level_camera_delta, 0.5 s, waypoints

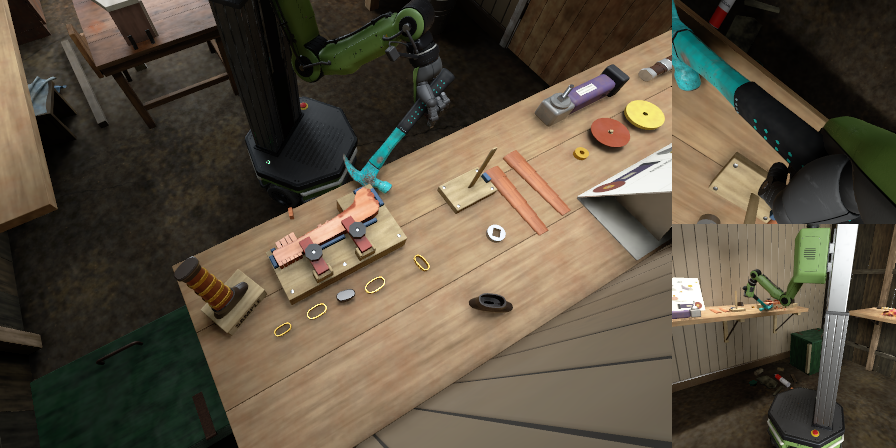R 245 650 568, 54 28 -79, -6 95 30, 0, tips 36 65 102, 20 37 69, 6 35 69, -9 33 66. Base. Camera 1623, -1 90 43, 100 1 0

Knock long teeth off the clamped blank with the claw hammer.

R491504496502506496500t498507495i501510488m501509486r502506480 B500500498
